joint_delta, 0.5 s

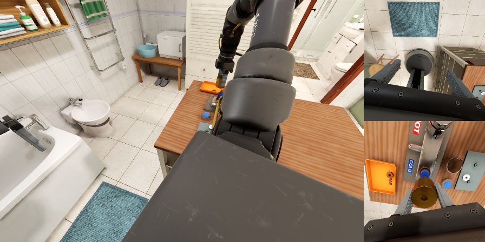R joints -11 138 -57 95 -16 42 -111, 249 -735 174, 0 0 -100, -57 82 0, 50. L joints 151 -6 -135 100 -26 52 -158, 456 11 285, 0 0 -100, 0 -100 0, 110. Torso joints 706. Base. Head -59 46. Camera 91 -68 543, 36 -60 -72, -86 -52 0

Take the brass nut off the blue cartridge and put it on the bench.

R365447658446482464604490 L501501501502500499501500 B500500500
